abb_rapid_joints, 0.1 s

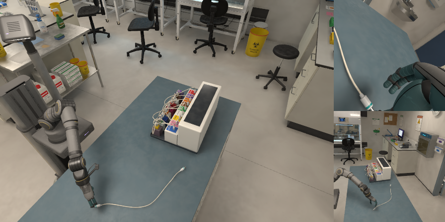R joints -16 44 -51 89 42 28 -8, 577 -213 925, 1 0 -100, 78 -63 1, 39, tips 12 14 104, 20 66 105, 5 65 105. Torso joints 525. Base. Camera 1097 -364 1977, -34 60 -72, 87 48 -1
MoveAbsJ [-16.0,44.2,-50.9,88.8,42.3,27.5,-8.0], vmax, fine, tool0;
g_MoveTo 39.2;
Set_thumb [12.3,13.7,104.5];
Set_index [19.9,65.6,105.1];
Set_middle [5.1,65.3,105.1];
Set_torso [525.3];
Set_base [0.0,0.0,0.0];

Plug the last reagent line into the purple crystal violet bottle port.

MoveAbsJ [-15.4,44.4,-50.3,88.9,42.5,27.4,-8.5], vmax, fine, tool0;
g_MoveTo 39.3;
Set_thumb [12.4,13.3,104.5];
Set_index [19.9,65.8,105.1];
Set_base [0.1,-0.2,0.0];
